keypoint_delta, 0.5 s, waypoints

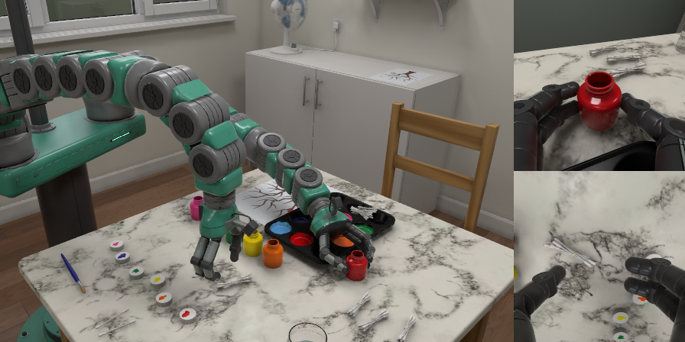R -71 574 768, -1 100 0, -51 0 -86, 62, tips 0 -46 145, 12 33 135, -12 33 134. L 213 618 843, 37 32 -87, -93 5 -38, 40, tips 0 29 146, 12 -29 146, -12 -28 146. Camera 1389, 0 43 90, 100 0 0

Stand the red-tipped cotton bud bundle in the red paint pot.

R505500507441500480558501523t500519485i500486496m500486497 L500500500514499506487501495t500493498i500507498m500505499
